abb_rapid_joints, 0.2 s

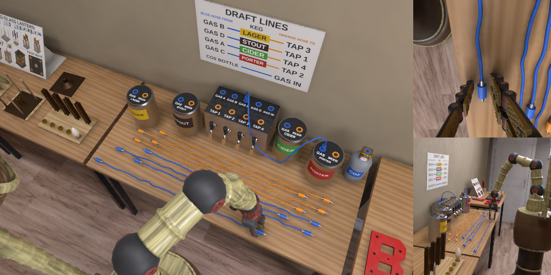R joints 25 11 55 94 -35 17 101, 435 -242 804, 1 -19 -98, 100 -4 1, 32. Torso joints 253. Base. Camera -8 -294 2242, 46 26 -85, 41 -91 -6
MoveAbsJ [25.2,11.4,55.3,94.0,-35.5,17.0,100.8], vmax, fine, tool0;
g_MoveTo 31.6;
Set_torso [253.3];
Set_base [0.0,0.0,0.0];

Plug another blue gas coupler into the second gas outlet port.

MoveAbsJ [25.1,11.4,55.5,93.9,-35.6,17.0,101.1], vmax, fine, tool0;
g_MoveTo 0.0;
Set_base [0.2,-0.1,0.0];
